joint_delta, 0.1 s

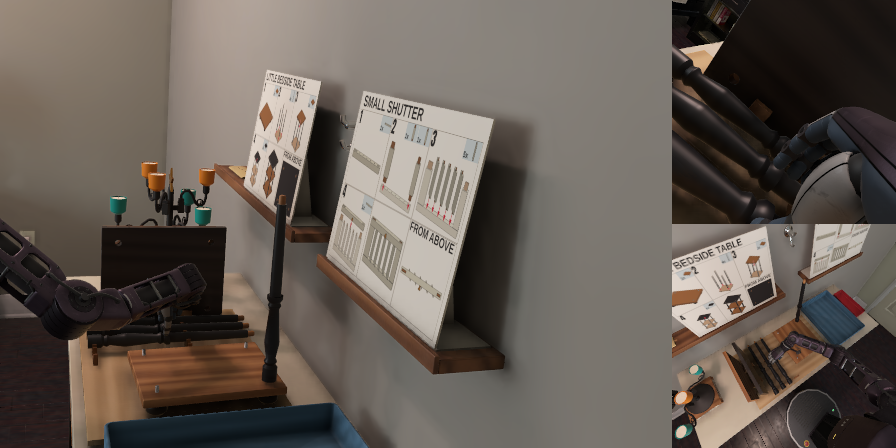R joints 43 24 -42 72 89 -68 -61, 525 -29 73, -1 26 -96, 14 96 26, 40, tips 13 13 104, 18 66 105, 3 66 105, -10 67 103, -23 69 91. Torso joints 685. Base. Camera 66 -1574 707, 48 85 -23, 88 -47 9

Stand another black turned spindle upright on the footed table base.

R487486500460500513456499i499500500m500501500r500501500l500501500
